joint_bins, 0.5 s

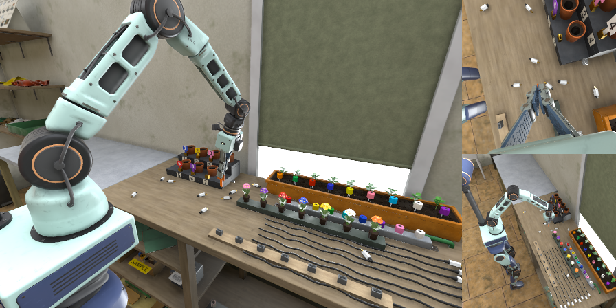R joints 20 36 5 100 17 48 -119, 525 -66 142, 3 28 -96, 100 1 3, 2. Torso joints 442. Base. Camera -149 -494 516, 82 46 -35, 49 -87 -1

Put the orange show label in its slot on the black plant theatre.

86 150 131 82 122 138 177 0 128 128 128 128
